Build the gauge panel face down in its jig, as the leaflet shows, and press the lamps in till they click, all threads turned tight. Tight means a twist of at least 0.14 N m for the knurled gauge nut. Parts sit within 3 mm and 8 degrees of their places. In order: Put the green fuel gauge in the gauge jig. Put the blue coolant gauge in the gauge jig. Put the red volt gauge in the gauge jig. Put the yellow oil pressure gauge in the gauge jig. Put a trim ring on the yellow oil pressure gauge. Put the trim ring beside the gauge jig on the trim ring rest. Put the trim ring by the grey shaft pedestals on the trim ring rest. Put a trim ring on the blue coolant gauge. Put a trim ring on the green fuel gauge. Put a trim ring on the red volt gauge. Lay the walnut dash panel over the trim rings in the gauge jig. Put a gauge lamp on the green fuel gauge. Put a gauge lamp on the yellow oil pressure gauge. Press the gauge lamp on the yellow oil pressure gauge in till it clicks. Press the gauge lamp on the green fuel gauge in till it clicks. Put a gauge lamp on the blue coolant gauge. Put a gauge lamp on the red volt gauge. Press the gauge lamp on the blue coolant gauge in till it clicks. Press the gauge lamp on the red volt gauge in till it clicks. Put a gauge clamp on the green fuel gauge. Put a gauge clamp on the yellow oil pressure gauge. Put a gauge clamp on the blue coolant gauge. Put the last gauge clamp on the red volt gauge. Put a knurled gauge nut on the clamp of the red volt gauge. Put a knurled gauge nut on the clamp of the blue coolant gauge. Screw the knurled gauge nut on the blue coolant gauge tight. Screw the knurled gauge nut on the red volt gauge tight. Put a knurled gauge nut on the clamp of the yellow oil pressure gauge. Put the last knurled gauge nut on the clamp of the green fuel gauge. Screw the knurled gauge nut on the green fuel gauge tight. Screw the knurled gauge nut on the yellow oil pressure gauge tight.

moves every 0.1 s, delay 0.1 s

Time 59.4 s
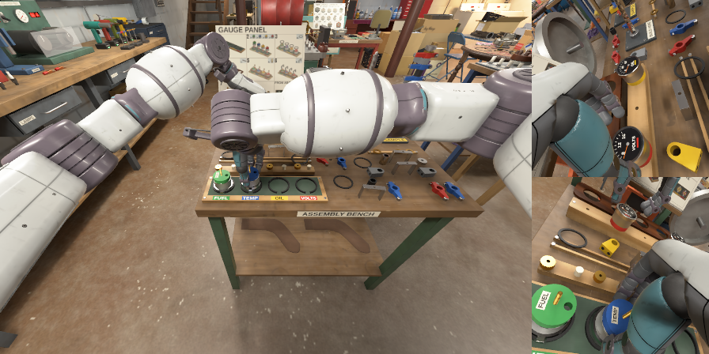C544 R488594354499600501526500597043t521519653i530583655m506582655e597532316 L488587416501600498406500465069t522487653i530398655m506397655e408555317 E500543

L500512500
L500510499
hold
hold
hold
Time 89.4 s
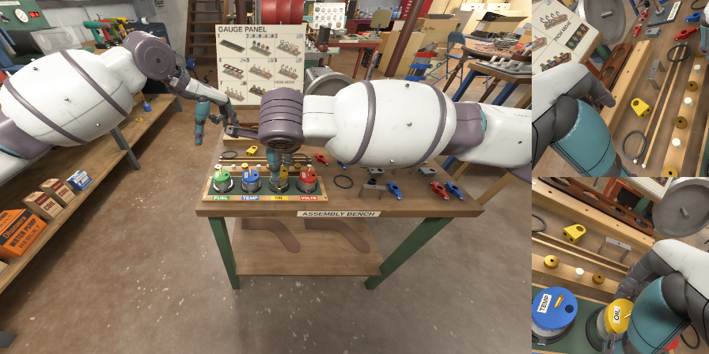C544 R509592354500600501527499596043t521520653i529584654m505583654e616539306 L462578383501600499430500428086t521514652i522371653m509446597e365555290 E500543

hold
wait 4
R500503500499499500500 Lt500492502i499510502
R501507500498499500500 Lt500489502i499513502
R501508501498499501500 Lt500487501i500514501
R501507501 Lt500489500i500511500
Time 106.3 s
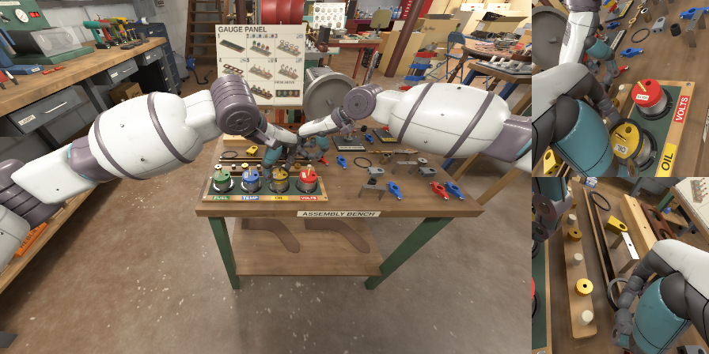C544 R537603385500600501418500558000t524548633i528567635m509555579e637544289 L509592351501600499430500429038t521482653i521404654m509444579e383565303 E500543

R500508497 L501506502
R500510497 L501507501
R500508499 L501507501
R500505500 L500508500
L500510500
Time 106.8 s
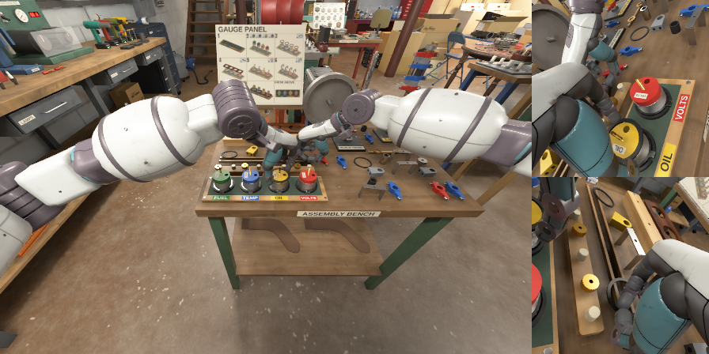C544 R537607384500600501418500558000t524548633i528567635m509555579e638546289 L510595352501600499430500429038t521482653i521404654m509444579e384566302 E500543

L500512500
L500513500
L500513500
L500512500
L500507500
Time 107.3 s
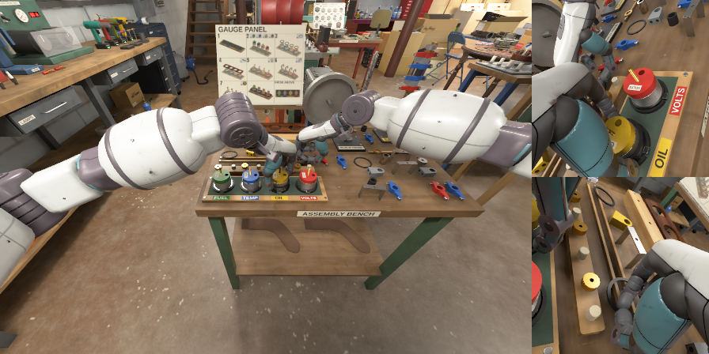C544 R537607384500600501418500558000t524548633i528567635m509555579e638546289 L510601352501600499430500429038t521482653i521404654m509444579e384569301 E500543

hold
hold
Rt501503499i501498499 Lt500496500i500504500
Rt500499500i500499500 Lt500501500i500501500
Ri500501500 Li500499500
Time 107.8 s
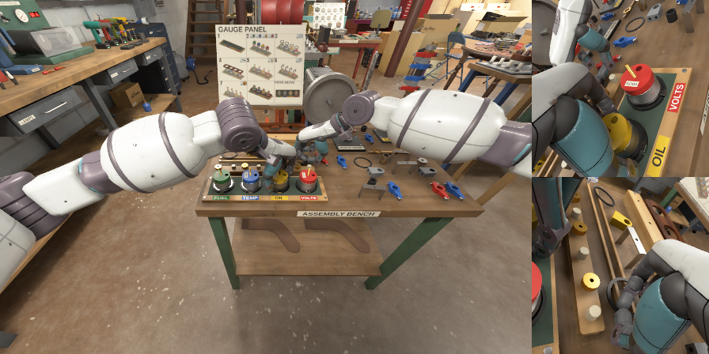C544 R537607384500600501418500558000t524548634i528567635m509555579e638546289 L510603352501600499430500429039t521483653i521403655m509444579e384570301 E500543

hold
Rt500497500i499504500m500499503 Lt500501500i500499500
Rt500494500i499507500m500500507 Li500499500
Rt500493500i499508500m500498509 Lt500503500i500497500
Ri499506500m500500508
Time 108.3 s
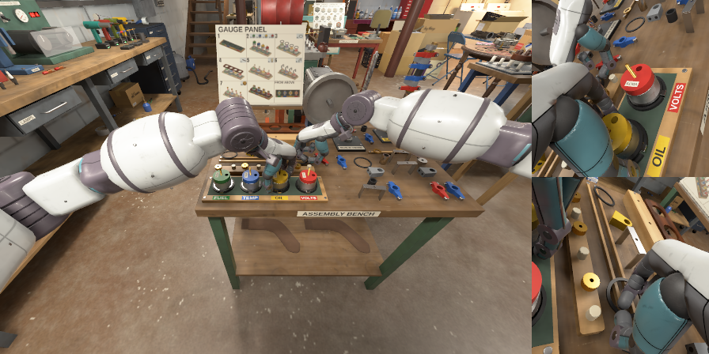C544 R537607384500600501418500558000t524543634i527572635m509554584e638546289 L510603352501600499430500429042t521485653i521402655m509444579e384570301 E500543

Rm500500506 Lt500501500m500501505
Rm500501504 Li500499500m500500507
Lt500499500m500500507
Lm500500507
R502494500500501500500m500500501 L500494500t500501500i500498500m500501506
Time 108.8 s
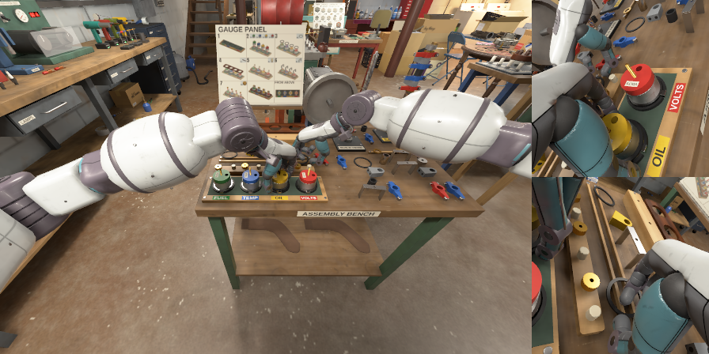C544 R537607384500600501418500558006t524539634i526577635m509554592e638546289 L510603352501600499430500429045t521486653i521399655m509444585e384570301 E500543

R504485499500504500500 L500484500m500501505e500488504
R511482498500510500500 L500470501
R521489497500518500500 L501459502m500500502
R529497496500525500500 L506456509
R532500496500528501500e519492479 L514462521
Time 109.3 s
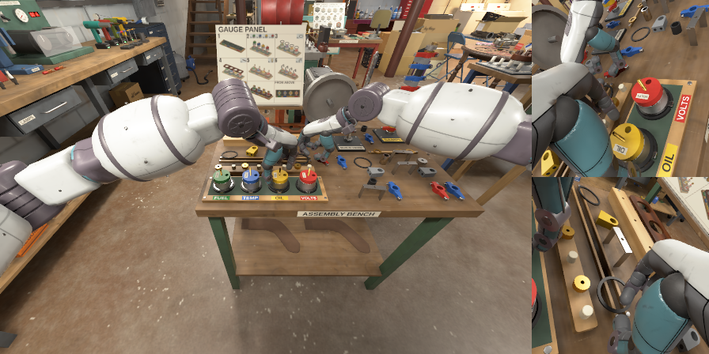C544 R542602384500600500427500569006t524539634i526577636m509554593e642543285 L510592353502600499430500429045t521487653i521397655m509446592e384564303 E500543

R532501496500528501500 L521474533
R532501496500528500500 L525488540e533487520
R531500497500528500500 L527497543
R531499496500528499500 L528500544
R531500495500528499500 L526505541
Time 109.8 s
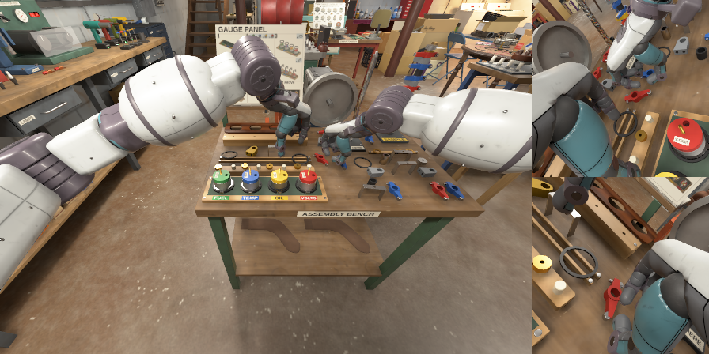C544 R558602382499600500470499595006t524539634i526577635m509554593e650541275 L520580369501600498430499429046t521487653i521397655m509446593e399557313 E500543

R532500496500528500500 L522512536
R532501496500528500500e504498494 L516520527
R532501496500528499500e503497496 L511525517
R530500496499527499500e501498499 L506529509e505511499
R528500496499526499500 L502531504
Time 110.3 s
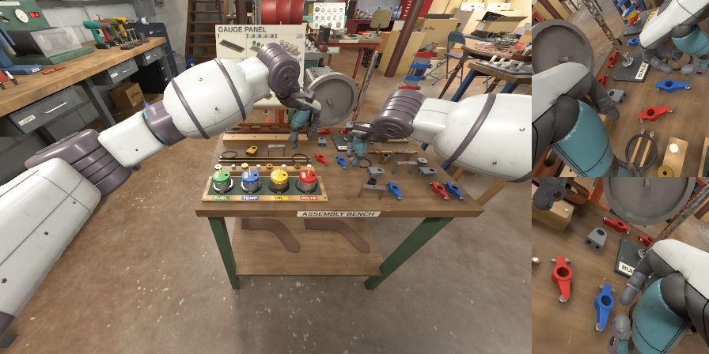C544 R577602379499600501526499597006t524539634i526577635m509554593e653540270 L531588386501600498430499429046t521487653i521397655m509445593e414560318 E500543

R522503497499521499500 L500528501501500500500
R514509498499513499500 L500524500
R506509499500506499500 L500515500
R502505500 L500508500
hold
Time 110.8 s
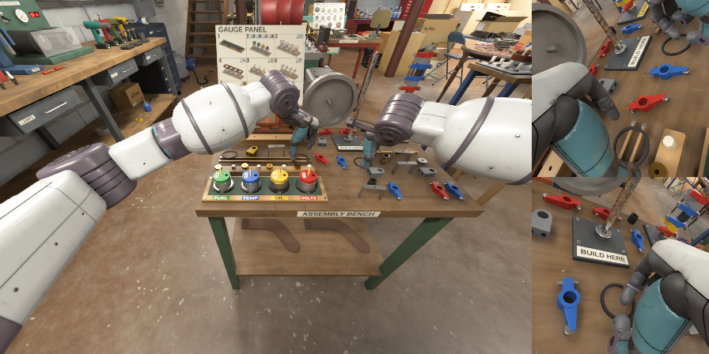C544 R585604378499600501550500587006t524539634i526577635m509554593e653542270 L531600386501600499430500429046t521487653i521397655m509445593e413565316 E500543

hold
hold
R499503501499504500500 L499506501
R498506501499507500500 L498511502
R497509501500507500500 L498513502
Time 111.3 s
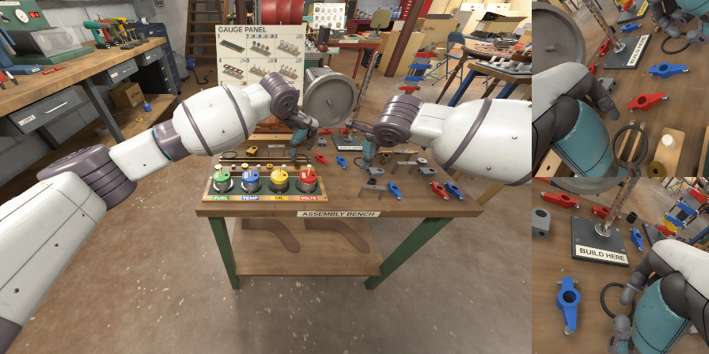C544 R585605379500600501552500586006t524539634i526577635m509554593e652542271 L531601387501600499430500429046t521487653i521397655m509445593e413566316 E500543

R499510501500504500500 L499511502
R500511500 L500510500
R500510500e499499502 L500509499
R499506500e499498502
hold
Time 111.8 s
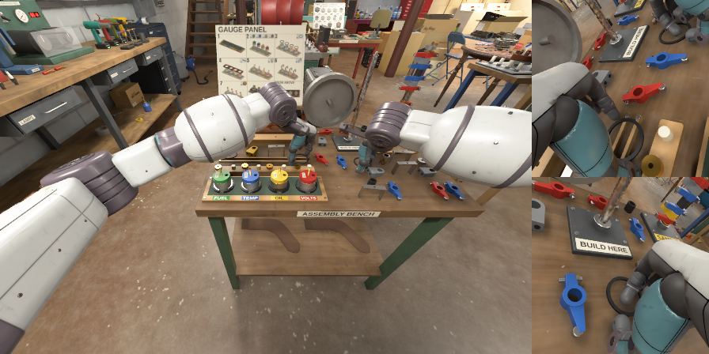C544 R585609379500600500557500582006t524539634i526577635m509554593e651544273 L531607387501600499430500429046t521487653i521397655m509445593e413569315 E500543

L500501501
hold
Rt500502500i500499501 Lt499498500i500502500
Rt500505500i500496501 Lt499495500i500505500
Lt500495500
Rt500504500i500495500 Lt500495500i500505500
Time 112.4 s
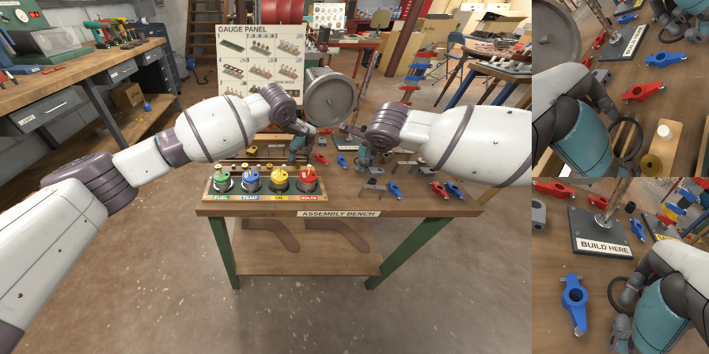C544 R585609379500600501557500582003t524541634i527575635m509554593e651543273 L531607387501600499430500429044t521486653i521399655m509445593e413569315 E500543

Rt501503500i501495500 Lt500495500i500505500
Rt500503500i500495500
Rt500504500i500496501 Lt500499500i500501500
Rt500504500i500496501 Lt501496500i501504500m500500499
Rt500504499 Lt501492499i501508499m500501496
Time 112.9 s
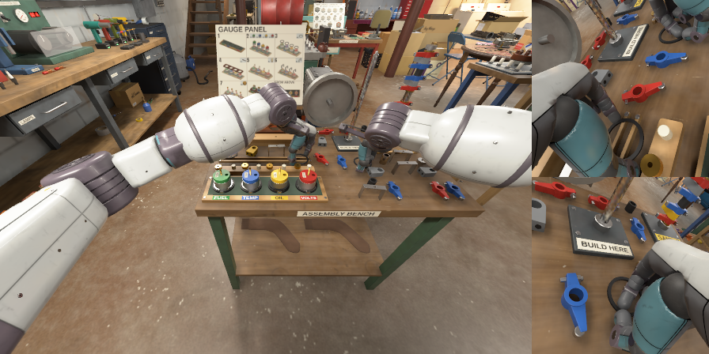C544 R585609379500600500557500582000t524547634i528567635m509554593e651543273 L531607387501600499430500429039t521483653i521403655m509446593e413569315 E500543

Rt500501499i500499500
Rt501503498i501497498m500500498 Lt500491499i501509499m500500496
Rt501505497i501496497m500499496 Lm500500496
R500500499 L500499500m500500496
R500491500i501495498m500500496 L500489500m500500496e499491502
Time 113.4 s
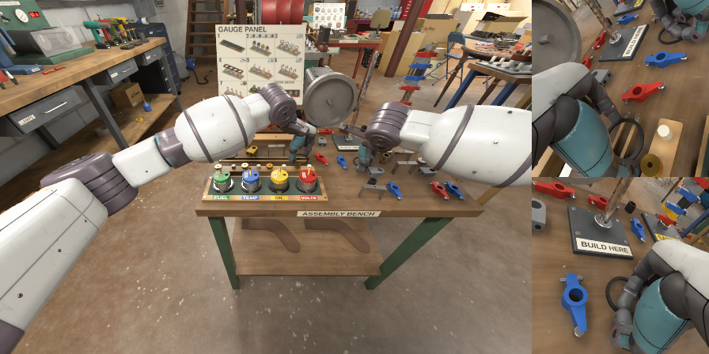C544 R585609379500600500557500582000t524548634i528567635m509554591e651543273 L531607387501600499430500429037t521482653i521405654m509446587e413569315 E500543

R499479500500499500500m500500496 L500476500e500484504
R493467501500494500500m500500496 L499460499m500500496e500478506
R486465501500487500500m500500496 L496453496e497477505
R479477503500480500500 L485455489m500500497
R474490504500475500500m500500496 L474464480t501491499m500499498
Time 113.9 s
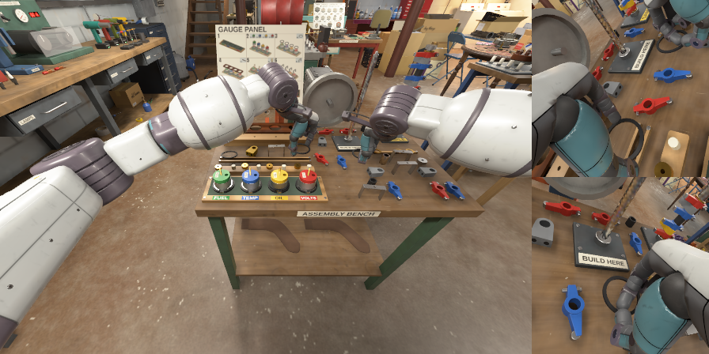C544 R582598379500600500549500587000t524548634i528566636m509553584e651539273 L530592387501600499430500429037t521482653i521405654m509446581e412561317 E500543

R471500503500473500500 L465480472
R471501503500473500500 L460493467
R472501503500473501500m500501498e498499503 L457500465e454501478
R471500504500473501500 L457501465
R471500504500473501500 L457501465499500501500
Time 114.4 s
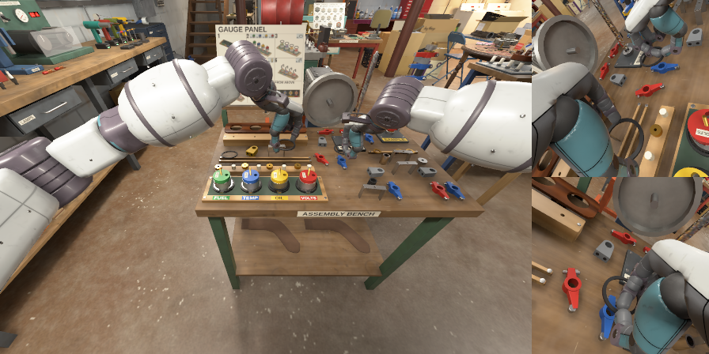C544 R566596381501600500500500600000t524548634i528566636m509554580e650539274 L510582370501600500430501429037t521482653i521405654m509445579e388558307 E500543

R472501503500473501500m500502499 L458503465
R472501504500473501500 L461504467
R472501504500473501500e491500512 L465507470499500500500e463500471
R472501504500473501500e489499514 L475513479
R473500504500474501500 L485520488
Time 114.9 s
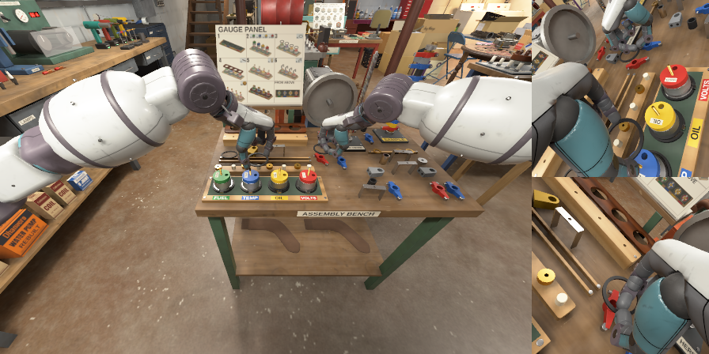C544 R551596383501600500453500588000t524548634i528566636m509556578e646539280 L490584354501600500430501429037t521482653i521405654m509445579e369559293 E500543

R473501504500474501500 L494523495
R475503504500475501500 L498520499
R479508503500480500500 L500513500
R485513501499486500500
R492517500499493500500
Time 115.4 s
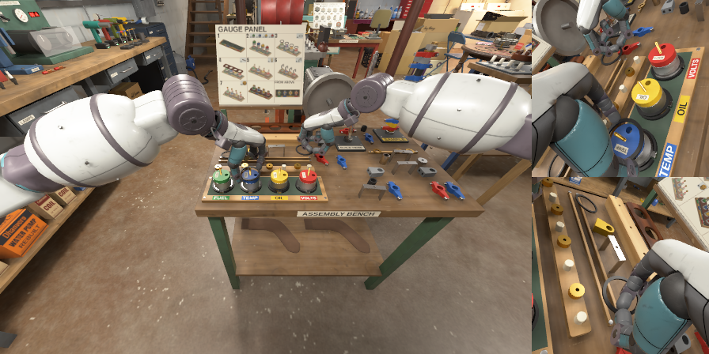C544 R539597384500600500422500563000t524548634i528566636m509556578e640542287 L488592351501600499430500429037t521482653i521405654m509445579e367563290 E500543

R498517501e498506501
R500511500e500502500
R500504500e501500499
Re501500499
hold
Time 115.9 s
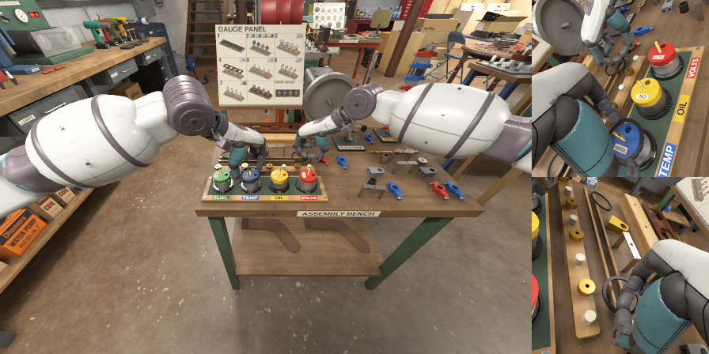C544 R537603384500600500419500558000t524548634i528566636m509556578e638544289 L488592351501600499430500429037t521482653i521405654m509445579e367563290 E500543

R501501500
R502504503 L500502501
R502507505 L501505502
R501508504 L501507502
R501507502 L500507501
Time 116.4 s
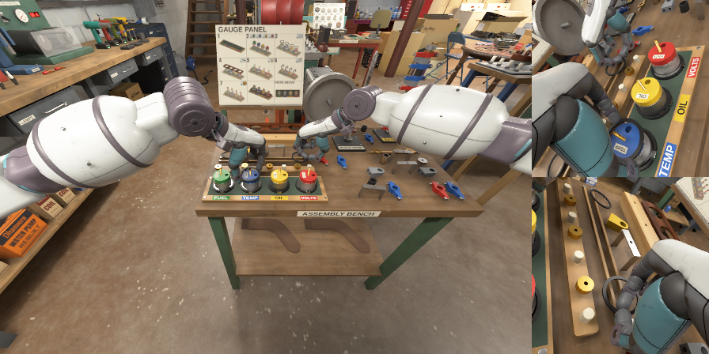C544 R537605386500600500419500558000t524548634i528566636m509556578e637546289 L488594352501600499430500429037t521482653i521405654m509445579e367564290 E500543

R500504501501499500500t502506497 L500508500
L500509499
L500511499
R500500500 L500512500
L500513500
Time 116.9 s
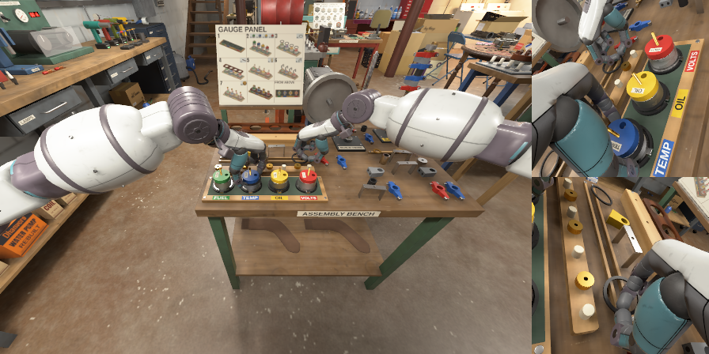C544 R538607386500600500418500557000t524548634i528566636m509556578e637546289 L488599352501600499430500429037t521482653i521405654m509445579e367566289 E500543

L500511500
L500507500
hold
hold
hold
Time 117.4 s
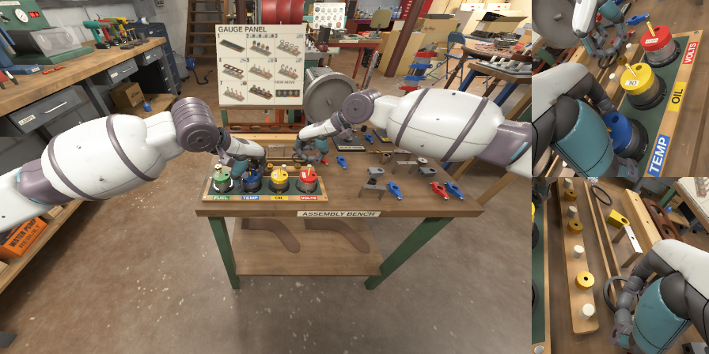C544 R538607386500600500418500557000t524548634i528566636m509556578e637546289 L488602352501600499430500429037t521482653i521405654m509445579e367568288 E500543

Rt501503499i500498499 Lt500496500i500504500
Rt499500500i500499500 Lt500499500i500501500
Rt500499500i500501500 Lt500501500i500499500
hold
Rt501498500i500504500m500499503 Lt500501500i500499500
Rt500495500i499507500m500498508 Lt500501500i500499500
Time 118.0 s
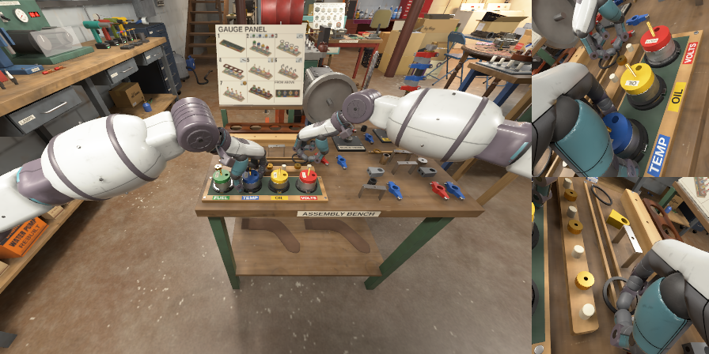C544 R538607386500600500418500557000t524547634i528567636m509556578e637546289 L488602352501600499430500429039t521483653i521403655m509445579e367568288 E500543

Rt500492500i498509500m500498509 Lt500504500i500497500
Rt500494499m500499509
Rt500497499m500500506 Lt500502500i500497500m500501504
Rm500501504 Lt500499500m500500507
Lt500499500m500500507
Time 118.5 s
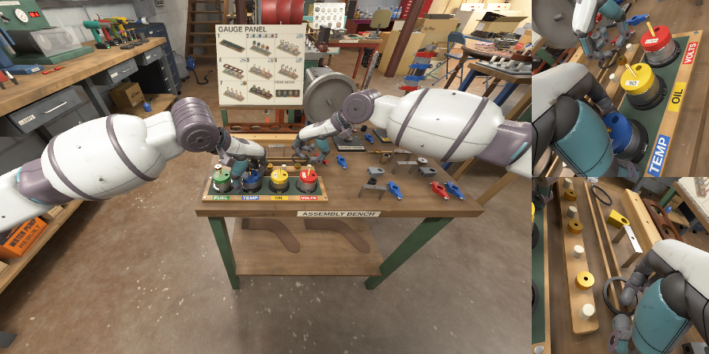C544 R538607386500600500418500557006t524539633i526577636m509554591e637546289 L488602352501600499430500429044t521487653i521399655m509446582e367568288 E500543

Lm500500508
R500495500m500500501 L500494500t500501500i500498500m500500506
R500486500 L500483500m500500504e500489504
R500476500 L498471504499497500500m500500502e501483507
R500470499 L494464509498491500500e503482509
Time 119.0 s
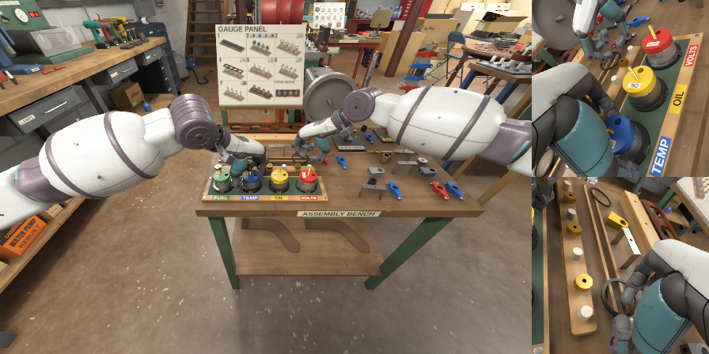C544 R538604386500600500418500557006t524539633i526577636m509554593e637545289 L488599352501600499430500429045t521487653i521397655m509446592e367566289 E500543

R500471500 L491468517497484500500e506484511
R501478500 L487482524496479501500e508489511
R501488501 L485495529496475501500e509493510
R500496501 L484500531496474501500
L484501530495473501500
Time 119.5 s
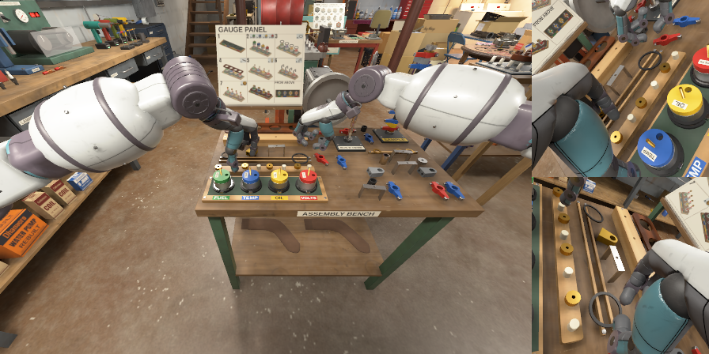C544 R538592386500600501418500557006t524539633i526577636m509554593e638541290 L483587361501600494454495411045t521487653i521397655m509446592e370559294 E500543

R500500500 L484501530495474501500
L484501530496474501500
L483501530496473502500
L484501529496473502500e516493514
L484501530496474502500e517492514
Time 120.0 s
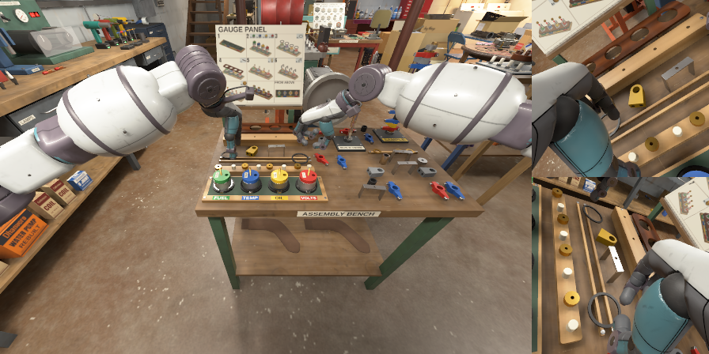C544 R538592386500600500418500557006t524539633i526577636m509554593e637540290 L473588378505599485505484401045t521487653i521397655m509446592e379557301 E500543

L484501529496475501500e519495514
L485502528496475501500e519496513
L487509523497479502500
L491518516498485502500
L494524509499492501500
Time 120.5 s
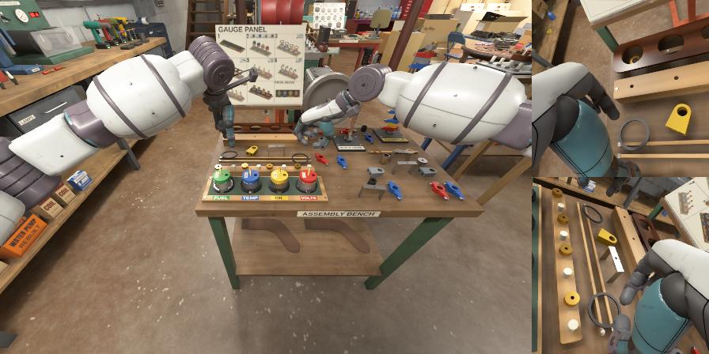C544 R538592386500600500418500557006t524539633i526577636m509554593e637540290 L467589391511598481542478412045t521487653i521397655m509446592e386556306 E500543

L498523504
L500516501
hold
L500502500500499500500
hold
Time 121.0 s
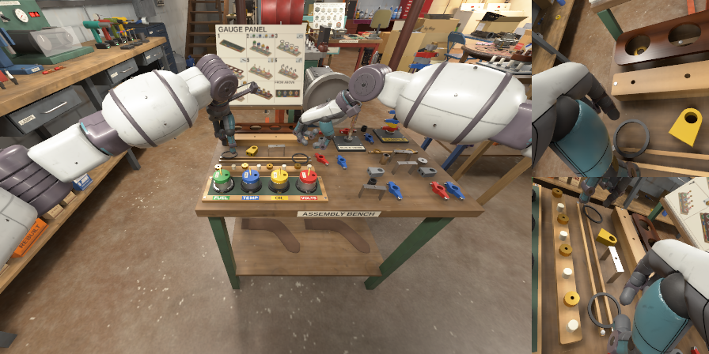C544 R538592386500600500418500557006t524539633i526577636m509554593e637540290 L465598393511597481549478416045t521487653i521397655m509446592e388560306 E500543

L500501500500500500500
hold
hold
Rt501497505i499505506
Rt500483516i496521517
Rt501467520i496540518
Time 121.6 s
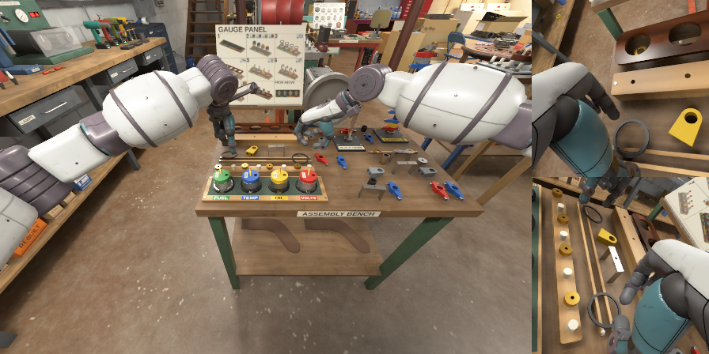C544 R538592386500600500418500557010t524537636i525581640m509554593e637540290 L465598393511597481549477416045t521487653i521397655m509446592e388560306 E500543

Rt500456513i497540509
Rt498467503i499528499
Rt497482498
Rt497492498
hold
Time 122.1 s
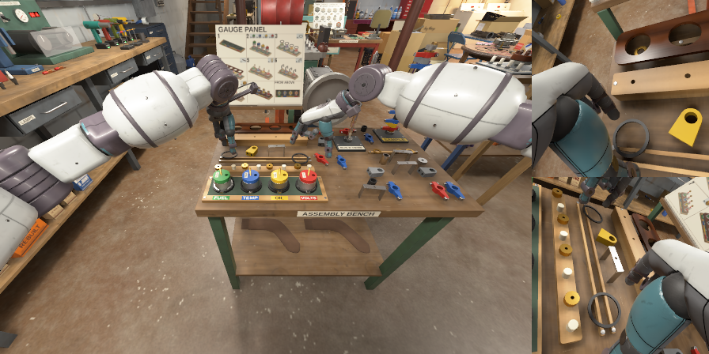C544 R538592386500600500418500557084t521487652i521629653m509554593e637540290 L465598393511597481549477416045t521487653i521397655m509446592e388560306 E500543

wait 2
R499498500500501500500t500501500i500495501
R498496501500502500500t500504501i500490502
R497495501500503500500t500507501i500488501
R496496501t500509501i500488501
R496497501500502500500t500510500i500489500
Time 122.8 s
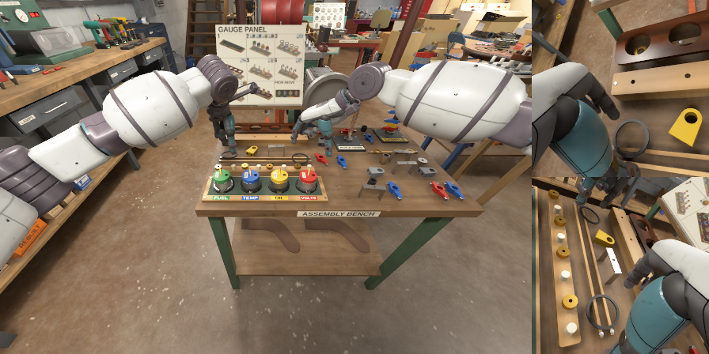C544 R537590386500600500420500560073t521492653i521617654m509554593e637540290 L465598393511597481549477416045t521487653i521397655m509446592e388560306 E500543

R496497501500503500500t500510500i500490500
R495499501500504500500t500510500i500496500
R494500501500505501500t500511500i500496500
R493501502500505500500t500502500i500498500e498496502
R493502502500505500500t500503500i500493500m500500498e497495503
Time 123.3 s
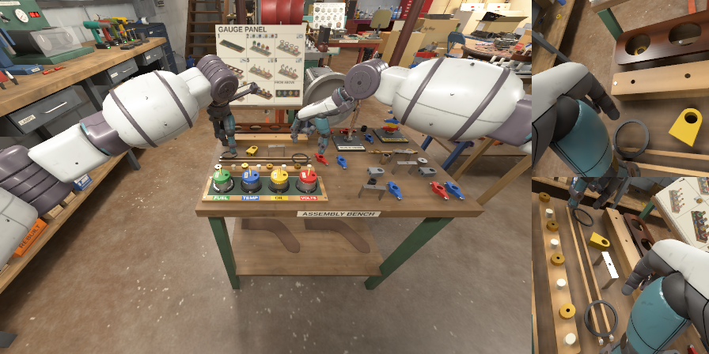C544 R534590387499600500424499565052t521508653i521605655m509554593e636539291 L465598393511597481549477416045t521487653i521397655m509446592e388560306 E500543

R493502502500505500500t500502500i500498500m500500501
R495503502500505500500t500501500m500500501
R497506501t500505500i500497500m500499500
R499508500t500503500i500501500m499500500
R499510500500501500500t500503500m499500500
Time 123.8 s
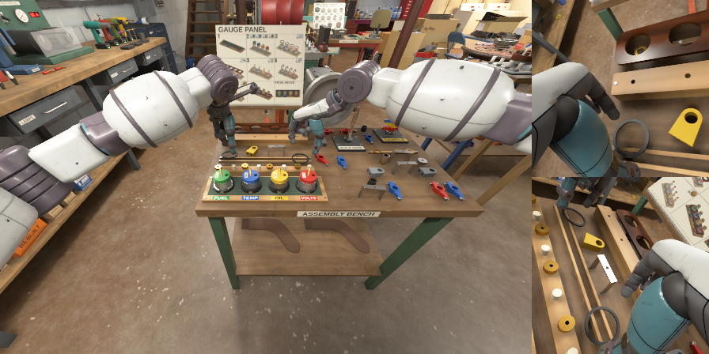C544 R532592388500600500429500570046t521511653i521601655m509554593e635539292 L465598393511597481549477416045t521487653i521397655m509446592e388560306 E500543

R499509501m500500501
R499509500
R500507500
R500506500
R500506500
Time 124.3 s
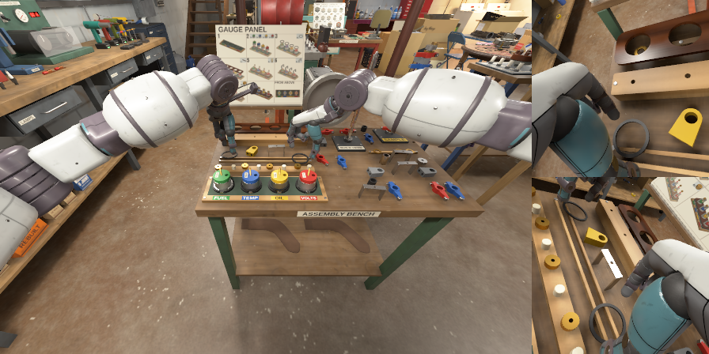C544 R531596388500600500430500571046t521513653i521603655m508554593e634540293 L465598393511597481549477416045t521487653i521397655m509446592e388560306 E500543

R500507500
R500506500
R500504500
hold
hold
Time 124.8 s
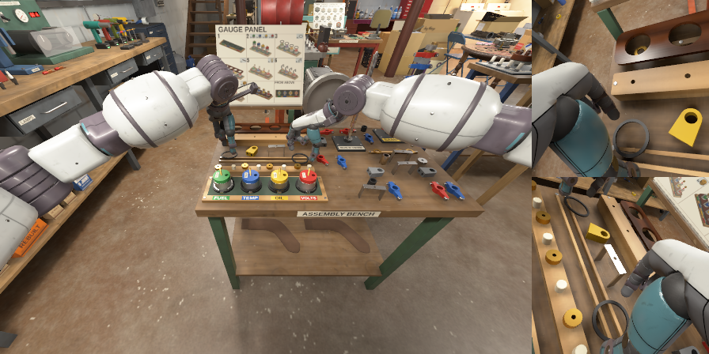C544 R531599388500600500430500571046t521513653i521603655m508554593e634542292 L465598393511597481549477416045t521487653i521397655m509446592e388560306 E500543

hold
R500503501501502500500 L498504503
R500507501501504500500 L496509505501500501500
R500510500501504500500 L496512504
R500511500e501502499 L498511502
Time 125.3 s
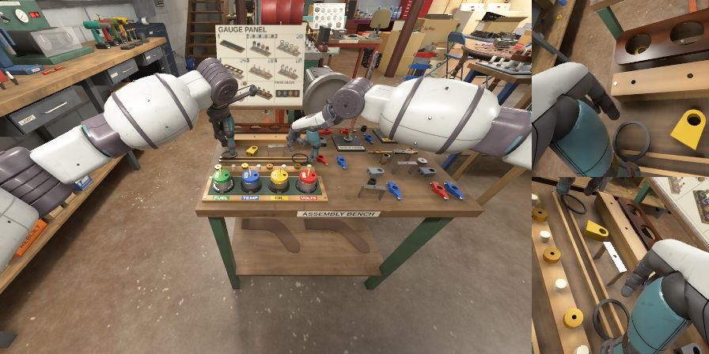C544 R531601388500600501432499574046t521513653i521603655m508554593e635543292 L464601395510598481549479416045t521487653i521397655m509446592e388561306 E500543

R500510500 L500510501e498501499
R500508500 L500508501
L500505500
R500502500
hold
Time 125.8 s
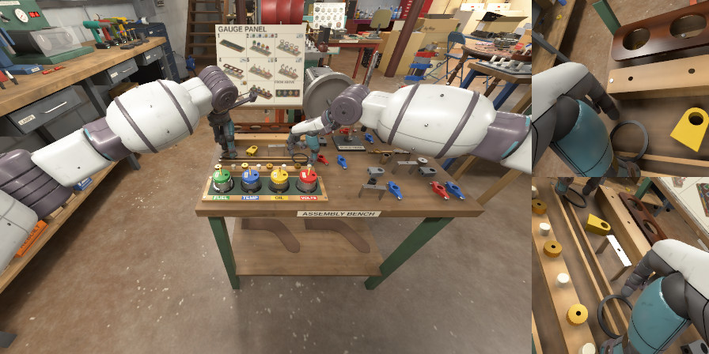C544 R531604388500600501433499574046t521513653i521603655m508554593e635543292 L464604395510598482549479416046t521487653i521397655m509446592e387561306 E500543

R500501500
hold
L502501497
L504501494i501501500
L504500492i501501500
L504500492
